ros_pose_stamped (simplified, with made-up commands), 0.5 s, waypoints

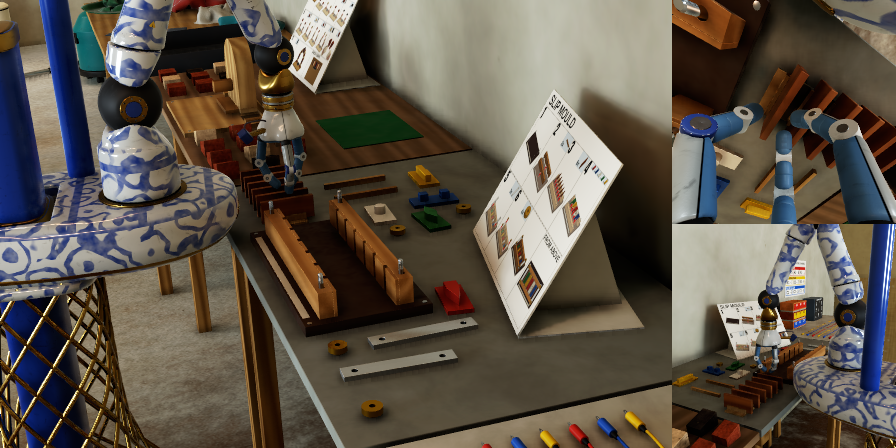R 327 96 944, -1 -1 -100, -13 99 -1, 27, tips 0 -32 146, 14 8 147, -13 8 147. Base. Camera 174 -1885 1638, 12 92 -37, 99 -15 -7
pose: {position: {x: 0.3267, y: 0.0956, z: 0.9436}, orientation: {x: 0.066, y: -0.998, z: 0.003, w: 0.003}}
gripper: {position: 0.0265}
thumb: {thumb_x: 0.0000, thumb_y: -0.0324, thumb_z: 0.1465}
index: {index_x: 0.0139, index_y: 0.0081, index_z: 0.1468}
middle: {middle_x: -0.0133, middle_y: 0.0075, middle_z: 0.1467}
base: {forward: 0.0000, left: 0.0000, turn_left: 0.000}

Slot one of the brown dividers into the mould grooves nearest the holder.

pose: {position: {x: 0.3263, y: 0.0948, z: 0.9052}, orientation: {x: 0.061, y: -0.998, z: -0.002, w: 0.002}}
gripper: {position: 0.0264}
thumb: {thumb_x: 0.0000, thumb_y: -0.0323, thumb_z: 0.1465}
index: {index_x: 0.0143, index_y: 0.0082, index_z: 0.1467}
middle: {middle_x: -0.0132, middle_y: 0.0073, middle_z: 0.1467}
base: {forward: -0.0001, left: 0.0000, turn_left: 0.000}
